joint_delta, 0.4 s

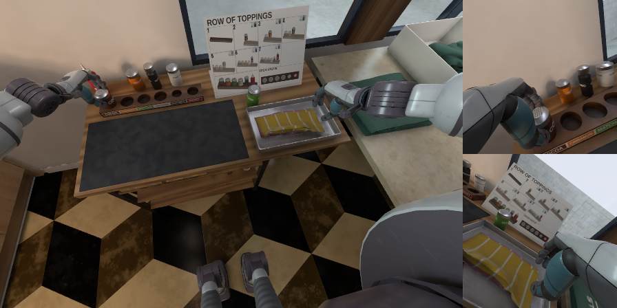R joints 4 94 -15 126 19 -36 77, 555 -447 863, 14 -1 -99, 99 1 14, 42, tips 22 27 153, 33 89 154, 9 89 154. L joints 76 62 -71 91 42 -27 53, 826 382 847, 26 -20 -94, -97 -1 -26, 48, tips 21 -22 153, 34 -92 154, 9 -90 154. Torso joints 479. Base. Camera 177 -13 1420, 43 -10 -90, -21 -98 0

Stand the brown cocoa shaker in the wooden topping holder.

R500500500500500500499500t500500500m500500500 L499500500500499500501503t500502500i500498500m500498500 B500500500
